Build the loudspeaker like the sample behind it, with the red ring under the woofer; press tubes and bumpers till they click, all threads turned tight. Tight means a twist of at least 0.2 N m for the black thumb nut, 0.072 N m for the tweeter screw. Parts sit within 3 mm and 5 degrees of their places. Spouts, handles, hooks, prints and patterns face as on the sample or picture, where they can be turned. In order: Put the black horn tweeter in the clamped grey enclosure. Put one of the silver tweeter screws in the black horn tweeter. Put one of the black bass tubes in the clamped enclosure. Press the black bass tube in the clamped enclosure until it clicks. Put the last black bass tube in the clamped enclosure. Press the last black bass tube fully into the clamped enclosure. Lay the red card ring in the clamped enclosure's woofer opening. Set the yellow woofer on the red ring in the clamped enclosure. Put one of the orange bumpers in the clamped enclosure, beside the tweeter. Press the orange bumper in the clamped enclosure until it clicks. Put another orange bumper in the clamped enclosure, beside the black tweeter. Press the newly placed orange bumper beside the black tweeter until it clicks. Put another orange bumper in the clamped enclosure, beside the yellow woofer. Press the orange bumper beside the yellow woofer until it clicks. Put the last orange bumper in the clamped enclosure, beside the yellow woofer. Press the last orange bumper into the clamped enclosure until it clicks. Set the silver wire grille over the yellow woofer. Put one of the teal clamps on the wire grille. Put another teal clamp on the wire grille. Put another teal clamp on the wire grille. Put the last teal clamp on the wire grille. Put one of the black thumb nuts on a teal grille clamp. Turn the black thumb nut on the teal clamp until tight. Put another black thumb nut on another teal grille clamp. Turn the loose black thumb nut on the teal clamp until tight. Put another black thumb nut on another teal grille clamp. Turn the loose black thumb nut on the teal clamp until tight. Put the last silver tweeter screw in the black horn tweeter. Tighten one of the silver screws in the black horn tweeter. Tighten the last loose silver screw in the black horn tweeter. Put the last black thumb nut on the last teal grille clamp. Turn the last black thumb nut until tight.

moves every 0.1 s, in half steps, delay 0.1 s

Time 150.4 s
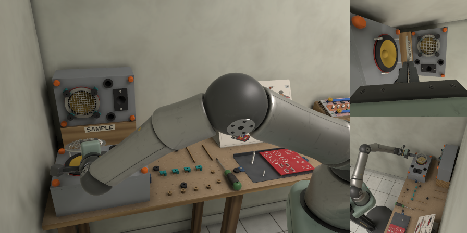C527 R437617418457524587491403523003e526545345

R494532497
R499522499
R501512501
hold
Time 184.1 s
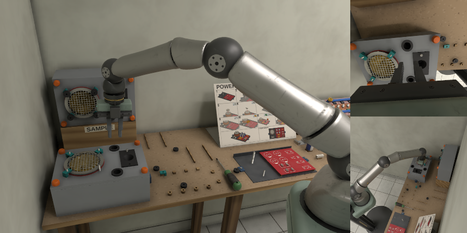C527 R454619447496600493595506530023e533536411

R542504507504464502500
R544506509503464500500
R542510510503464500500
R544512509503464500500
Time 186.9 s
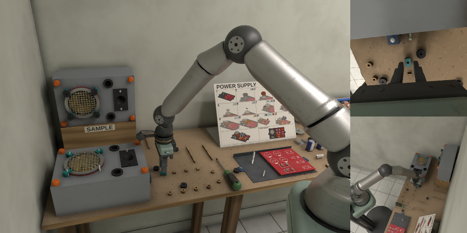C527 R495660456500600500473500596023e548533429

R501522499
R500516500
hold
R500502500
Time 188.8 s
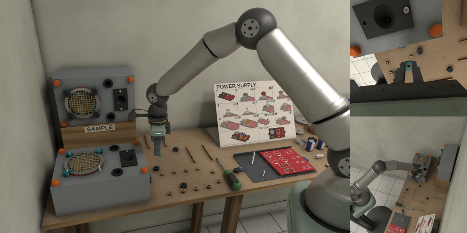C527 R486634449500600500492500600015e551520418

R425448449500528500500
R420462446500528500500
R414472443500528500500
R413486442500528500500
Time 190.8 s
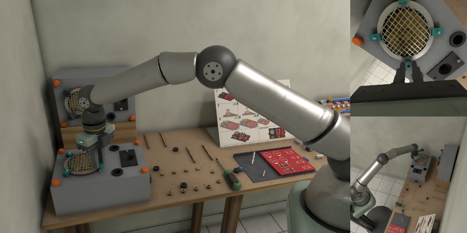C527 R445631421500600500548500588015e527541401

R500516500
R500510500
hold
hold
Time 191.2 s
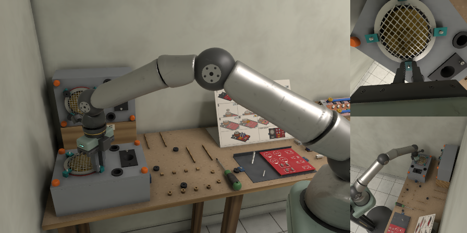C527 R445634421500600500548500588015e526542401

hold
R500500500500500500510
R500500500500500500508
hold
hold
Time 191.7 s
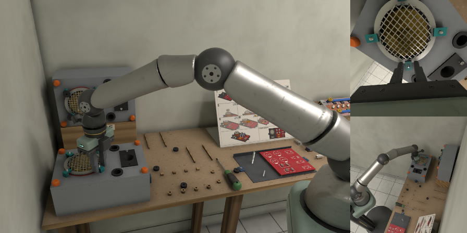C527 R445634421500600500548500588025e526542401

R500498500
R500486500
R503472503500496500500
R510456510500486500500
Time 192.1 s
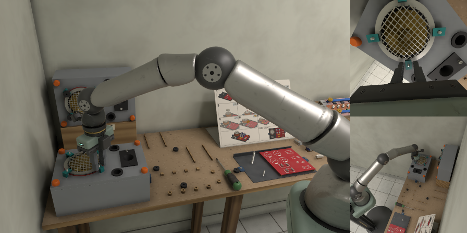C527 R445631422500600500547500588023e527540401

R521448519500474500500
R534448534500468500500
R546458547500466500507
R557472556500466500500
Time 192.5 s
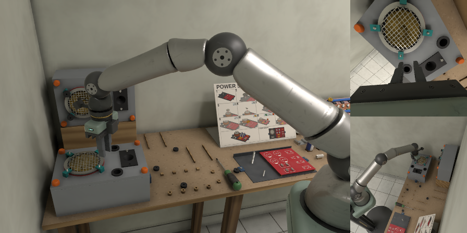C527 R451621427500600500529500596025e532534403

R566486562500466500500
R568500568500466500500
R570514569499466499500
R570528566499466499500
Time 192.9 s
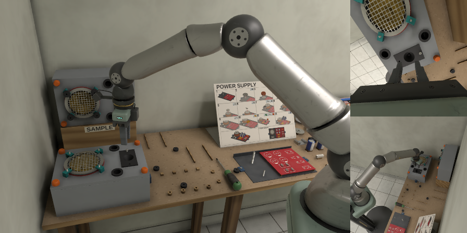C527 R468620443500600500499500600030e544523413

R566540565500468500500
R560554559500470500500
R555566553500470500500
R545576545500470500500
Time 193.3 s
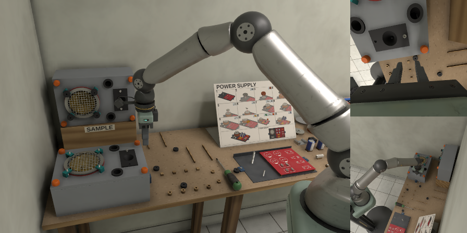C527 R480629455500600500478500598030e549523420

R537584537500472500500
R526588525501476499500
R516584515501480499500
R510574507500490500500
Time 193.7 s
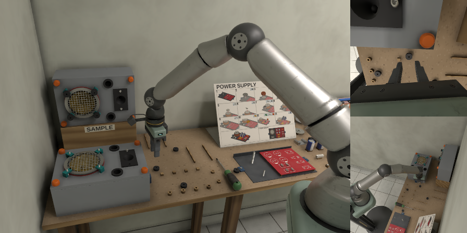C527 R488651462501600500457500590030e549533431

R504558504
R500538500501500501500
R499522499
R500510500
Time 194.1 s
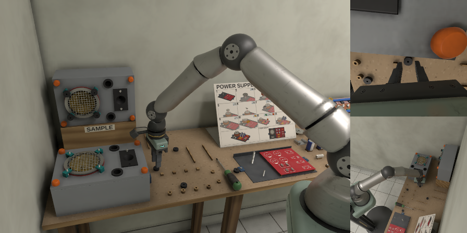C527 R488660463500600500456500590030e546539433

hold
hold
hold
R500510500
R499520499
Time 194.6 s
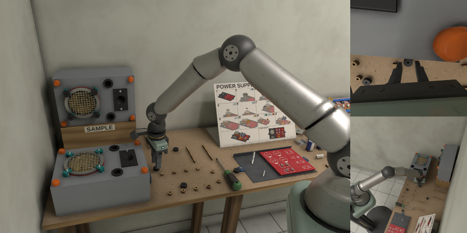C527 R488661463500600500456500590030e546539433

R499522499
R501516499
R501508499
hold
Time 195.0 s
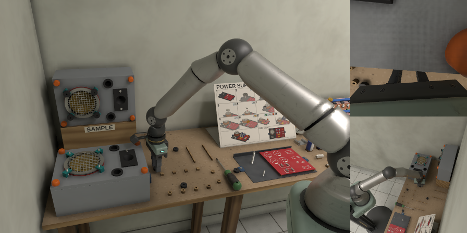C527 R488665462500600500456500590030e545542433

R500500500500500500470
hold
hold
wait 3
R500486500
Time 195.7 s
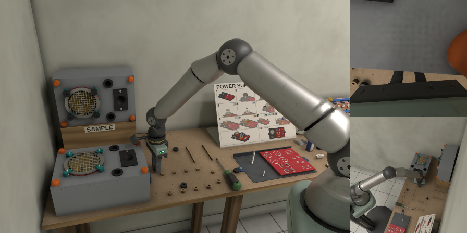C527 R488665462500600500456500590023e545542434

R500468500
R499442499500498500500
R494422497500494500500
R490408490499488499500
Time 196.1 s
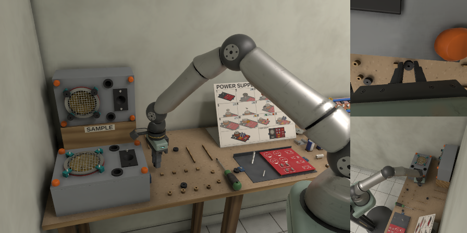C527 R488655462500600500455499589023e548534431

R485404484499482499500
R475406476500478500500
R466410466500474500500
R455420457500474500500
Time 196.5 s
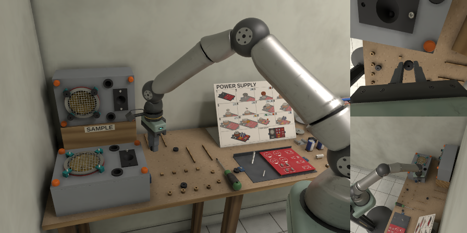C527 R483634458500600500442500582023e552525426

R447432449500474500500e492490480
R438446443500472500500
R434460438500470500500
R430476434500470500500
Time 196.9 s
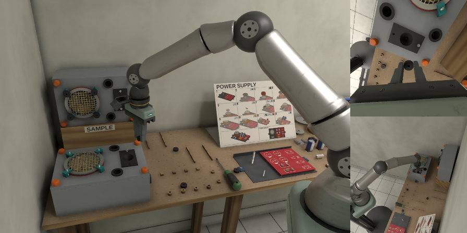C527 R473621448500600500428500569023e550523422

R427488431500468500500
R427502431500468500500
R430512434500468500500
R441524443500468500500
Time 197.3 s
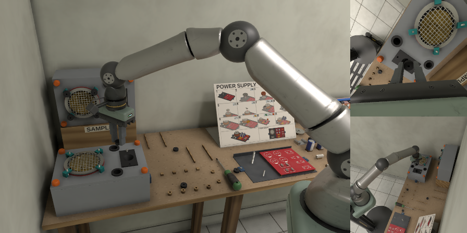C527 R455618431500600500412500547023e538533415

R452530454499468501500
R469530469499474501500
R482528484501482501500
R490524493501490501500
